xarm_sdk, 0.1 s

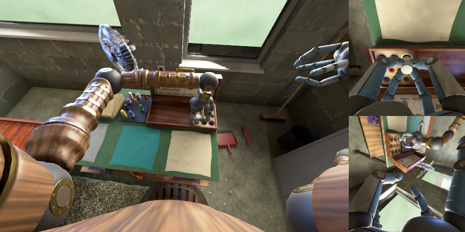R 609 -503 1243, 17 81 -56, 67 33 67, 40, tips 0 -30 179, 146 0 157, 0 30 179, -146 0 157. L 544 -113 937, 0 0 -100, -69 72 0, 27, tips 0 23 179, 23 0 178, 0 -23 179, -23 0 179. Camera 105 -1 1629, 53 4 -85, 7 -100 0
right.set_servo_cartesian([608.6, -503.3, 1242.8, 129.9, -28.9, 146.2])
right.set_gripper_position(176)
right.move_thumb(0.0, -30.1, 178.9)
right.move_index(145.8, 0.0, 157.5)
right.move_middle(-0.3, 30.0, 178.6)
right.move_ring(-145.8, 0.0, 157.3)
left.set_servo_cartesian([544.3, -113.4, 937.2, -179.9, 0.3, -136.4])
left.set_gripper_position(115)
left.move_thumb(0.0, 23.0, 178.7)
left.move_index(23.3, 0.0, 178.5)
left.move_middle(0.1, -23.2, 178.5)
left.move_ring(-22.9, 0.0, 178.9)

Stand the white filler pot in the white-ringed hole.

right.set_servo_cartesian([608.5, -503.4, 1242.9, 129.9, -28.9, 146.2])
right.set_gripper_position(175)
right.move_index(145.5, 0.0, 158.1)
right.move_middle(-0.3, 29.8, 178.6)
right.move_ring(-145.6, 0.0, 157.5)
left.set_servo_cartesian([544.2, -112.5, 931.5, -179.9, 0.3, -136.4])
left.set_gripper_position(51)
left.move_thumb(0.0, 15.0, 175.1)
left.move_index(12.2, 0.1, 173.2)
left.move_middle(0.0, -12.0, 173.3)
left.move_ring(-10.8, 0.0, 172.7)
